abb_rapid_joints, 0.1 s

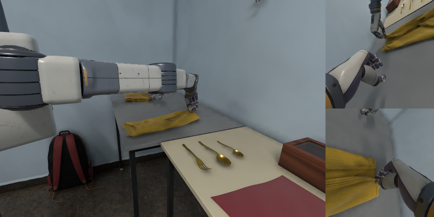R joints 86 7 -99 31 103 -41 -28, 804 -77 835, 17 -12 -98, 71 70 4, 0, tips 15 39 125, 22 51 126, 4 49 126, -13 47 121, -28 49 109. L joints 80 11 -33 11 82 -73 -86, 778 182 868, 19 -16 -97, -31 93 -21, 29, tips 15 -25 124, 21 -69 126, 4 -69 125, -13 -69 121, -27 -71 109. Torso joints 600. Camera 42 -628 1142, 66 68 -31, 72 -70 0
T_ROB_R: MoveAbsJ [85.6,7.1,-99.2,31.0,102.6,-40.7,-27.9], vmax, fine, tool0;
T_ROB_R: g_MoveTo 0.0;
T_ROB_R: Set_thumb [14.8,39.4,124.8];
T_ROB_R: Set_index [21.7,50.5,125.7];
T_ROB_R: Set_middle [3.7,49.3,125.7];
T_ROB_R: Set_ring [-12.6,46.9,121.4];
T_ROB_R: Set_little [-27.8,48.9,109.3];
T_ROB_L: MoveAbsJ [80.1,10.5,-32.5,10.5,81.7,-72.8,-86.1], vmax, fine, tool0;
T_ROB_L: g_MoveTo 29.4;
T_ROB_L: Set_thumb [14.8,-24.5,124.3];
T_ROB_L: Set_index [20.8,-68.8,125.5];
T_ROB_L: Set_middle [3.8,-69.1,125.3];
T_ROB_L: Set_ring [-12.6,-69.3,121.2];
T_ROB_L: Set_little [-27.0,-71.0,108.8];
Set_torso [600.3];

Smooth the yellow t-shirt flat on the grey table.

T_ROB_R: MoveAbsJ [84.4,4.4,-99.2,27.1,102.1,-40.7,-28.6], vmax, fine, tool0;
T_ROB_R: g_MoveTo 0.2;
T_ROB_R: Set_thumb [18.6,70.9,109.9];
T_ROB_R: Set_index [18.8,30.9,116.5];
T_ROB_R: Set_middle [4.8,40.1,120.9];
T_ROB_R: Set_ring [-12.6,46.8,121.4];
T_ROB_L: MoveAbsJ [80.1,10.5,-32.5,10.4,81.7,-72.8,-86.2], vmax, fine, tool0;
T_ROB_L: g_MoveTo 29.3;
T_ROB_L: Set_thumb [14.8,-24.6,124.3];
T_ROB_L: Set_index [20.6,-68.9,125.5];
T_ROB_L: Set_middle [3.8,-69.9,125.2];
T_ROB_L: Set_little [-27.1,-71.1,108.8];
